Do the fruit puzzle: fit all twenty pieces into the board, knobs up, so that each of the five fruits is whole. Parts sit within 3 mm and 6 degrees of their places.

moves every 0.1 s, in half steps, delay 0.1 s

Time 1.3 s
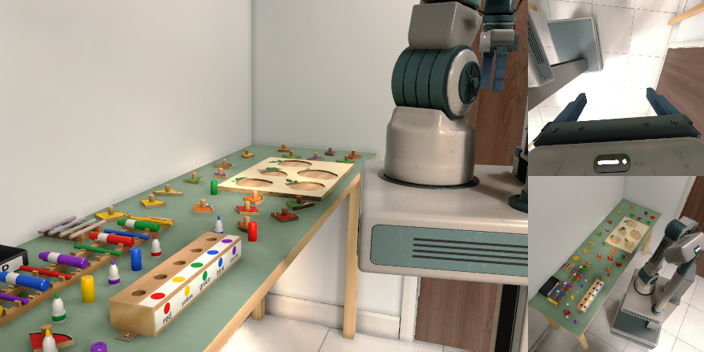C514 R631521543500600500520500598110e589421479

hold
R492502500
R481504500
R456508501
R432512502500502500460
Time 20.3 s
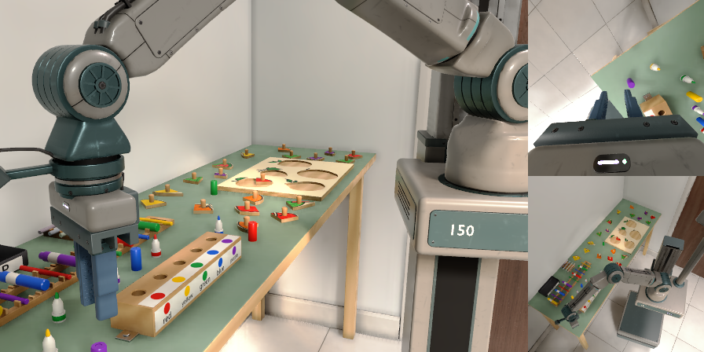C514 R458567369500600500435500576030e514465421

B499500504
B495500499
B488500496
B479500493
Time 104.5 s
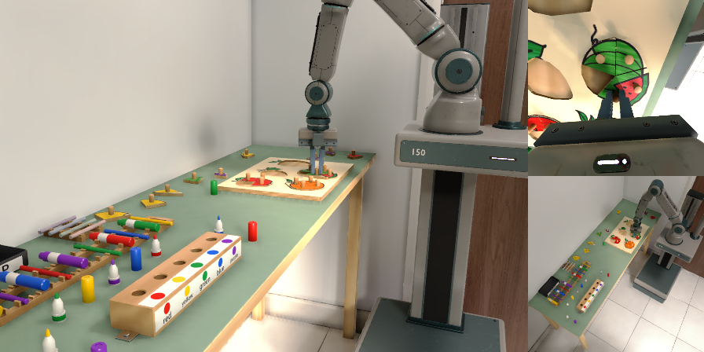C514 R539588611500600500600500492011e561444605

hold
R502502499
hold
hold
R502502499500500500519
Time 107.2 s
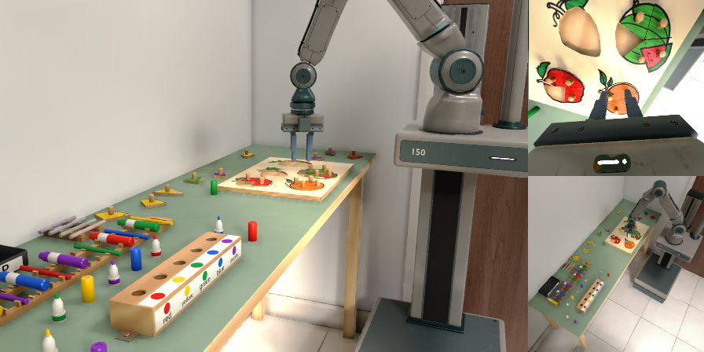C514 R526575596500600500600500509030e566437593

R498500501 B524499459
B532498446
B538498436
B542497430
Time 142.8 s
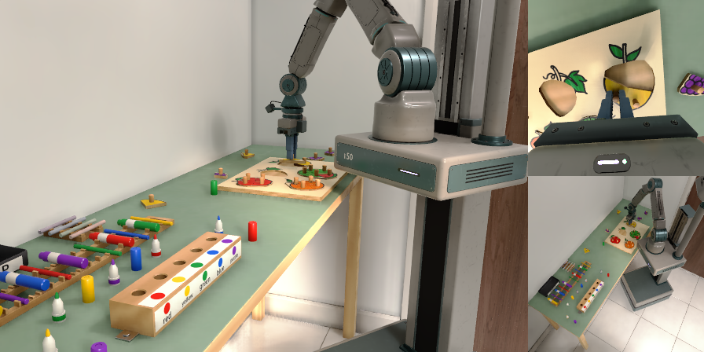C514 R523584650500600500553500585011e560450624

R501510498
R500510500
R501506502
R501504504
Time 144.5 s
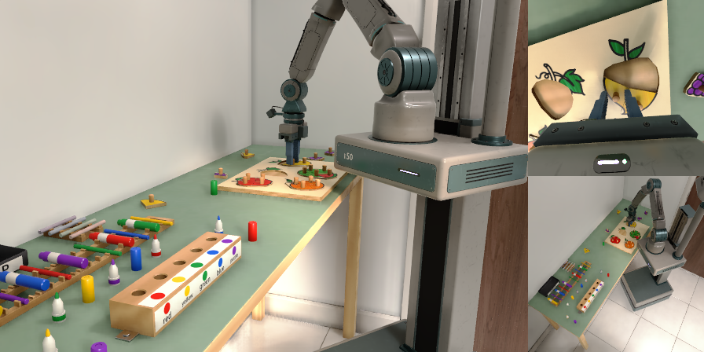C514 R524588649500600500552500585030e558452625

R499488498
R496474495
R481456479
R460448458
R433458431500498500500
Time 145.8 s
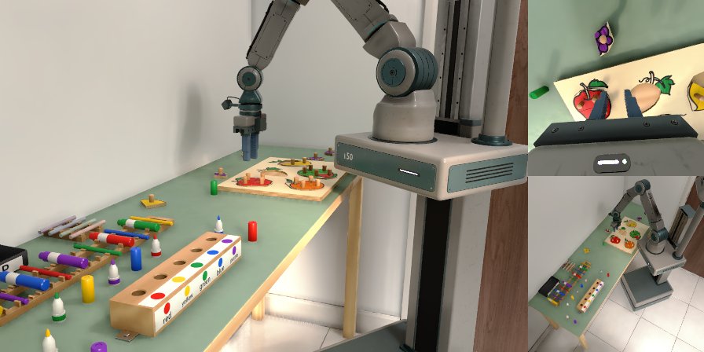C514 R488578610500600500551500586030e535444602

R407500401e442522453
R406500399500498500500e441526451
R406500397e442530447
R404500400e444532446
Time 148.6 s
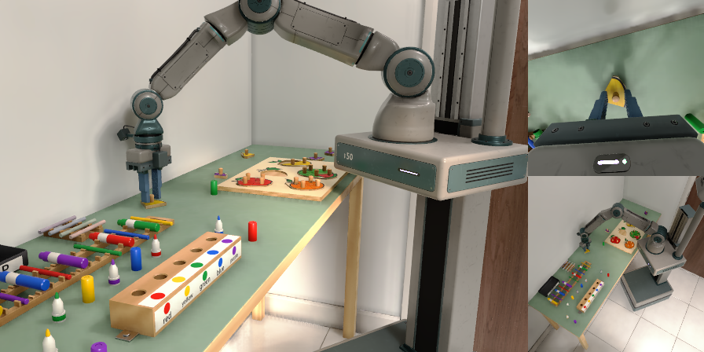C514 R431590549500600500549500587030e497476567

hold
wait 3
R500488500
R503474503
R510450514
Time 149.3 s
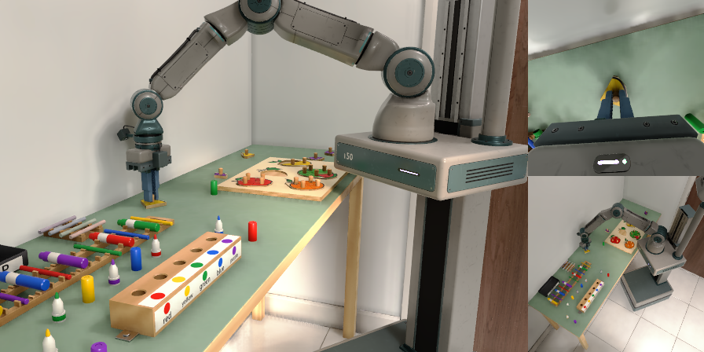C514 R431589549501600500549500587011e497475567

R524438530500498500500
R545436557
R566450580500498500500e553430557
R577468595500498500500e558438566
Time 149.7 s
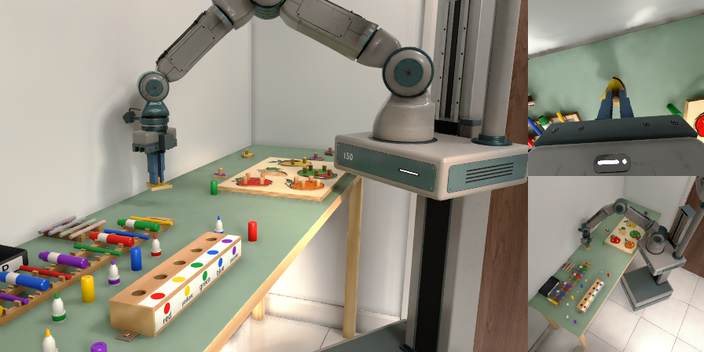C514 R436578554500600500548500588011e503465571

R583482600500496500500
R583494600
R584498602499498498500
R584500602499498498500
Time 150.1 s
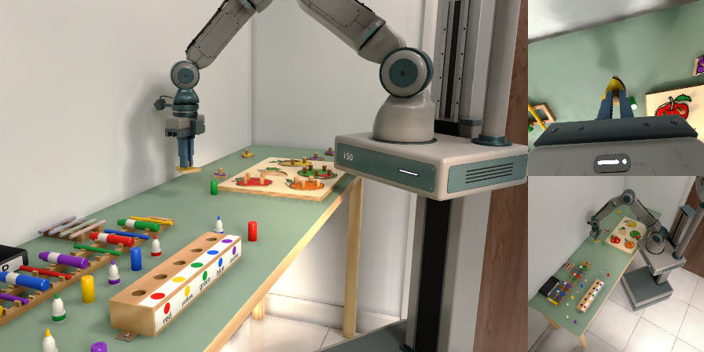C514 R454574577499600500546500589011e517452586

R584500602500496500500
R583500600e557478556
R583500600502498499500e557482558
R584500602501498498500e558484553
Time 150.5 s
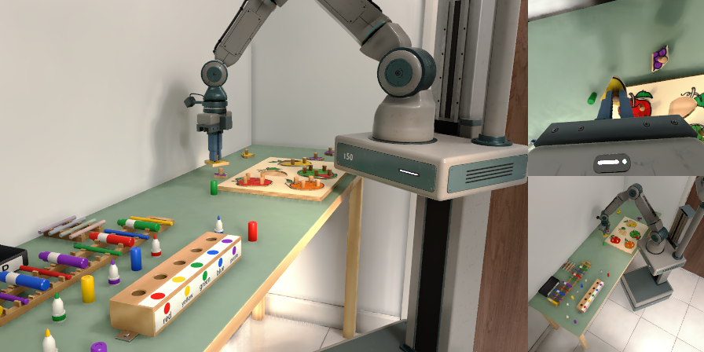C514 R469574595499600500545501589011e526447594

R584500602
R584500602500498500500
R584500602500496500500
R584500602
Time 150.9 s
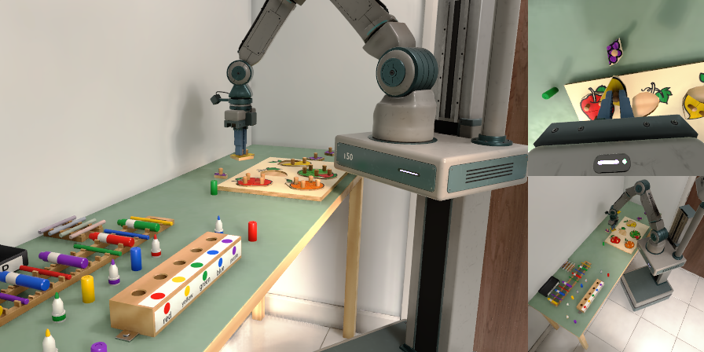C514 R486574616500600500543500590011e538445605

R583500600e567502548
R583500600500498500500
R584500602
R584500602502496499500
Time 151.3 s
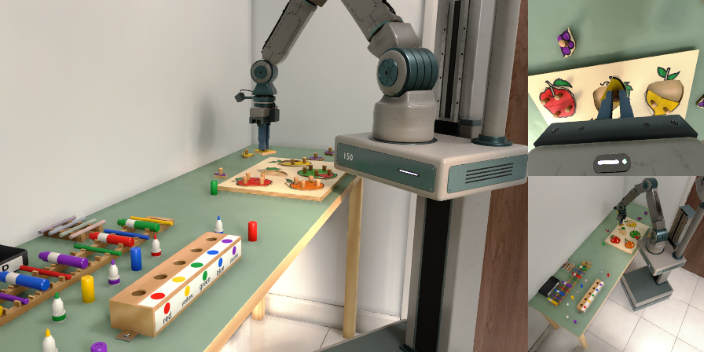C514 R505574639500600500541501591011e555445617

R582502598
R574510590
R563522577500498500500e546530542
R544538554
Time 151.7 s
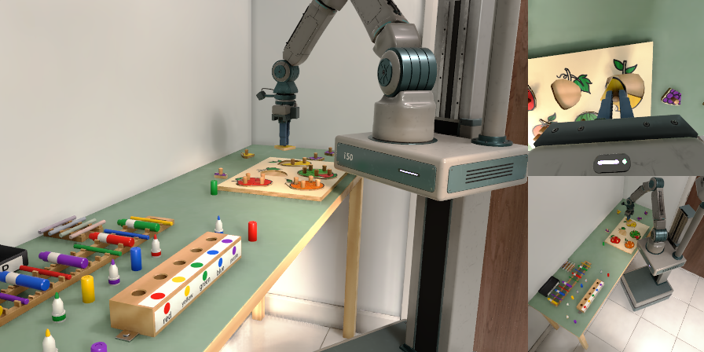C514 R521575659500600500540500592011e566449625

R527544534
R511538515
R504526505
R500512500
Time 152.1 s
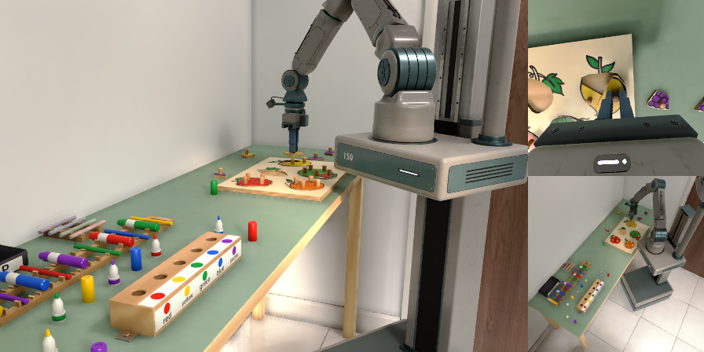C514 R526583665500600500539500592011e566455630

R499504498
hold
hold
hold
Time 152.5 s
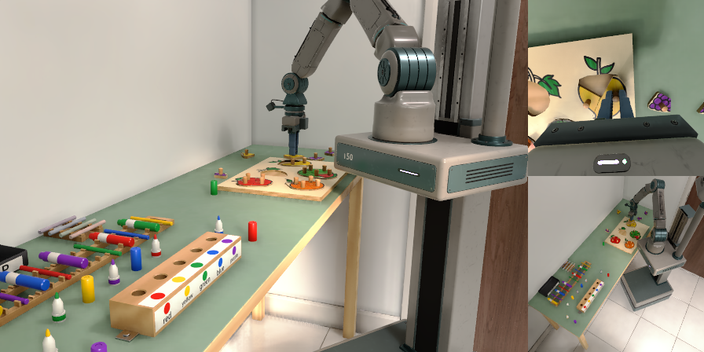C514 R526584665500600500539500592011e566455630

R499504498
R499510496
R499512498
R499510498
R501506498
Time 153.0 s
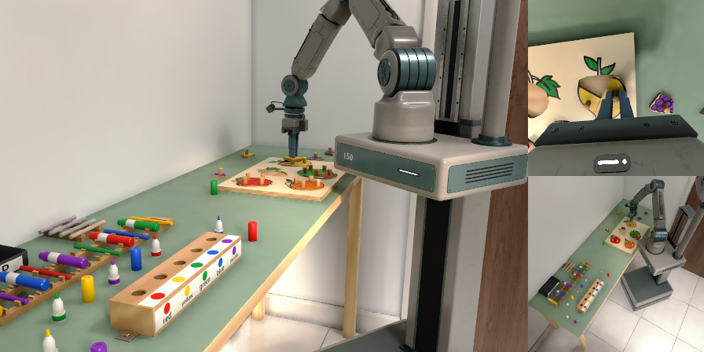C514 R525586664500600500539500592011e565456631

R503506495
R503506497
R501508498
R500508500
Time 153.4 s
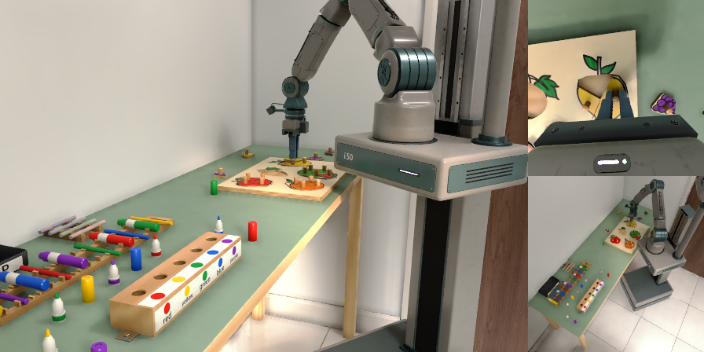C514 R526587664500600500539500592011e565457631

R501506502
R501504502
hold
hold
R500502500500498500519
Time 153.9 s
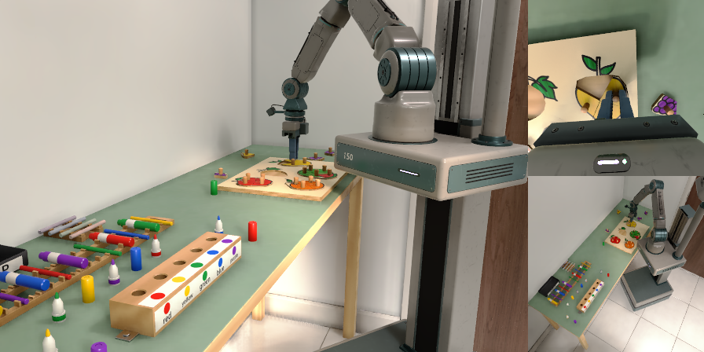C514 R526588664500600500539500592011e564457632

hold
R500500500
hold
hold
hold
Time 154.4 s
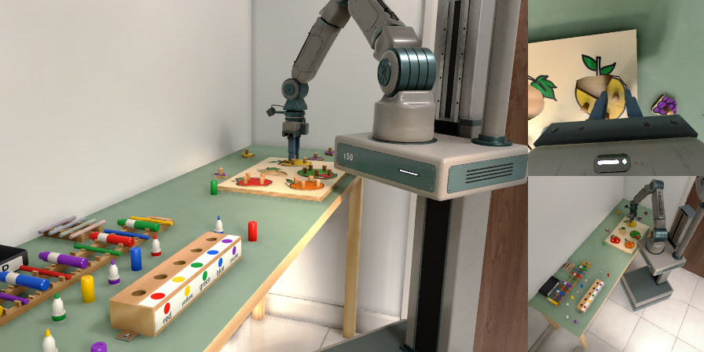C514 R526588664500600500538500592030e564457632

R500486500
R495472504
R477456520500502500500
R455450539
R428458564
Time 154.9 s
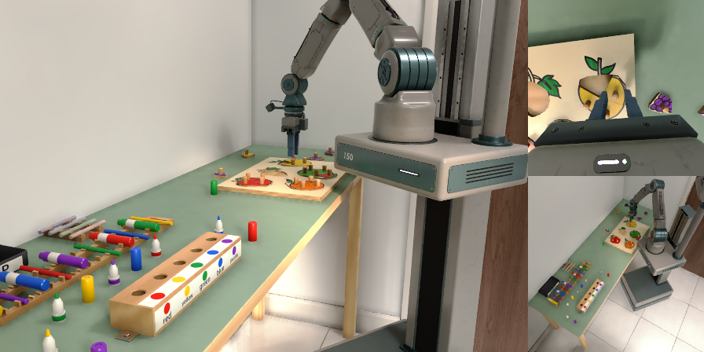C514 R523582666500600500539500592030e565455630

R408476581e465554528
R393492589500502500500e450578536
R396498591
R402500584
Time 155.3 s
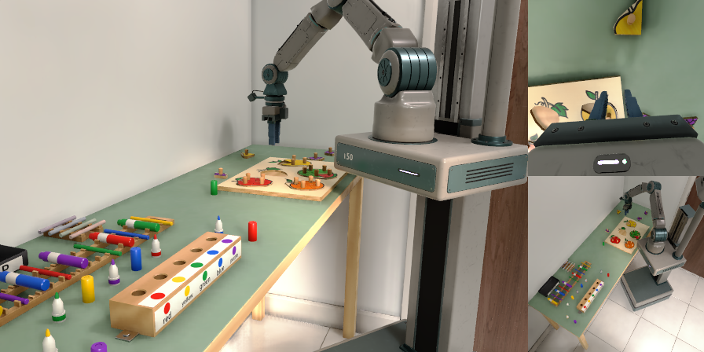C514 R504577683500600499540500592030e555469636

R413506577
R431516561502502501500
R449526545
R472526525
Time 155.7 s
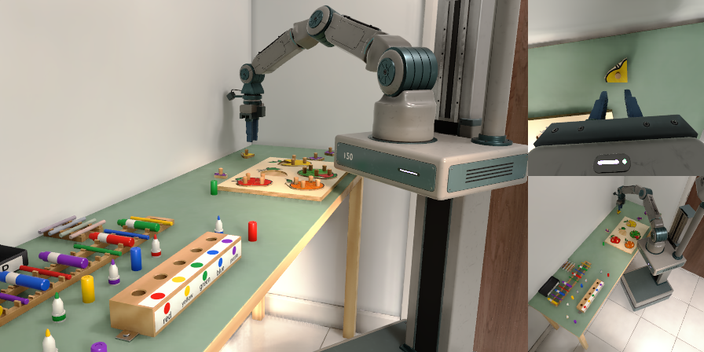C514 R487579696500600500541500591030e543488639

R489524512500500500500
R497512503
hold
hold
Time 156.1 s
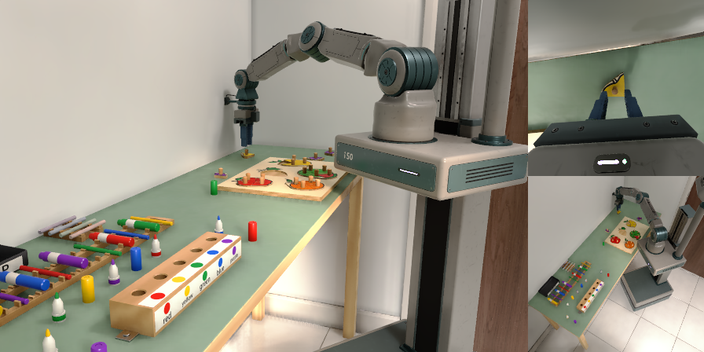C514 R485583699500600500541500591030e541493639

R502500499
hold
hold
R500506500
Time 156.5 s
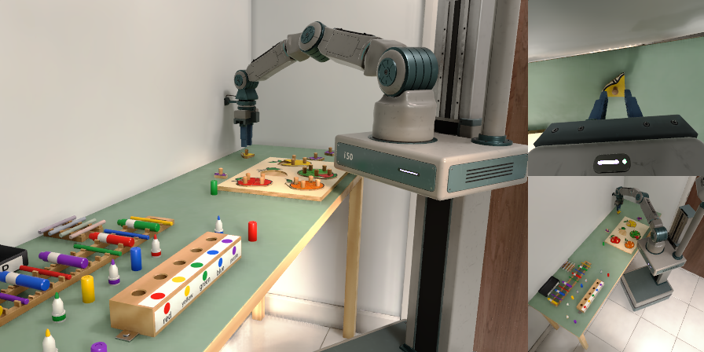C514 R485583699500600500541500591030e541493639

R499516498
R499524498
R501526498
R502524499
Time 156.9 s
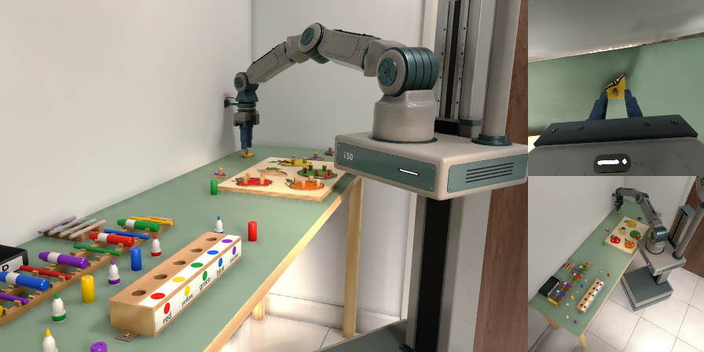C514 R485586699500600500541500591030e541495639

R502518499
R500510500
hold
hold
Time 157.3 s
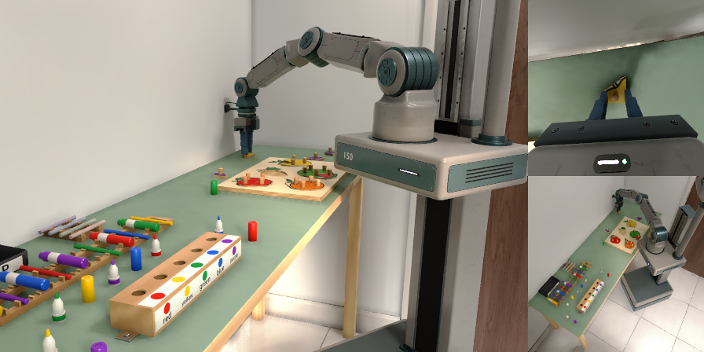C514 R485590698500600500541500591030e540497639

R500498500500500500470
hold
hold
R500500500
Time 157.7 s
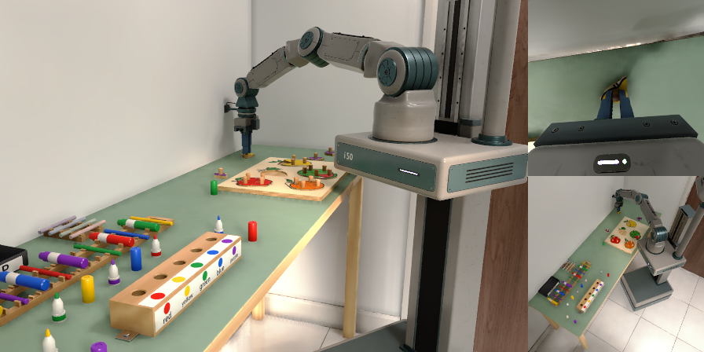C514 R485590698500600500541500591011e540497639

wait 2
R500488500
R501474498
R509452489500504500500
R519438473500510500500
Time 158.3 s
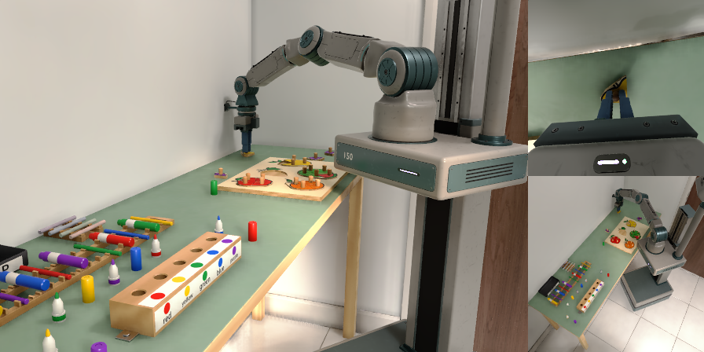C514 R485588698500600500541500591011e540495639

R539436448500520500500e548390487
R558446424500530500500
R574466406500536500500
R578482399498540501500
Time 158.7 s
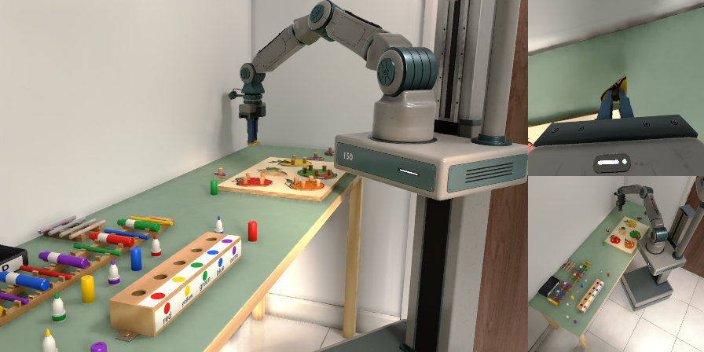C514 R494575687500600501555499584011e551468634

R577496397498542499500
R574502402498540499500
R567514410498536499500
R556526424498530501500
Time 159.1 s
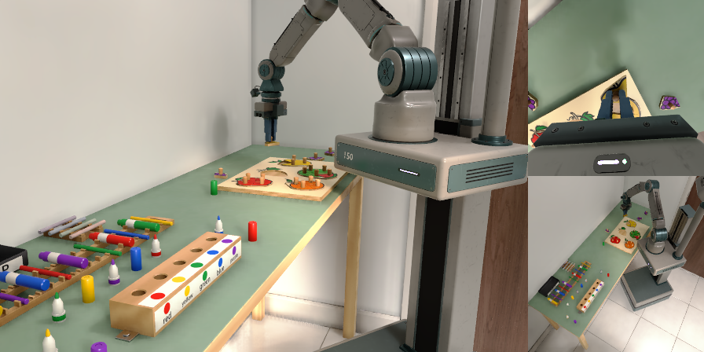C514 R510574667500600500576500565011e556452625

R539538448500520500500e501490491
R524542470500510500500
R512538486
R503526495
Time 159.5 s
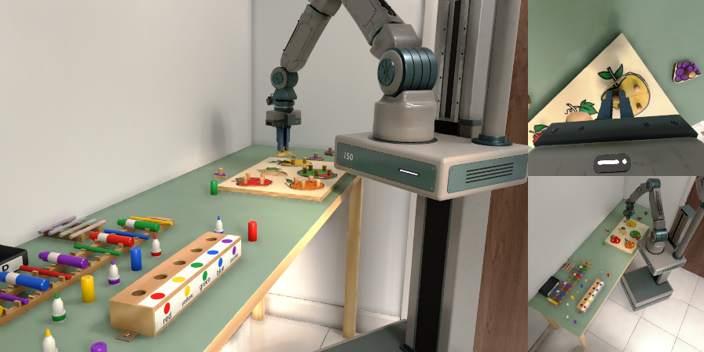C514 R517582657500600500584500555011e556452624

R499512498
R500504500
hold
hold
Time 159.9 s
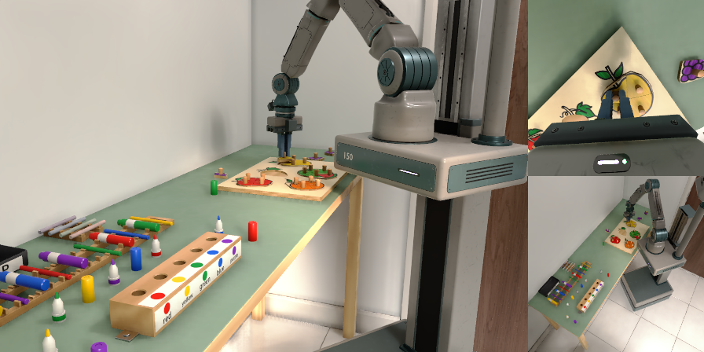C514 R517584657500600500584500555011e555453625

hold
R500506500
R500510500500498500500
R500512500
R500510500
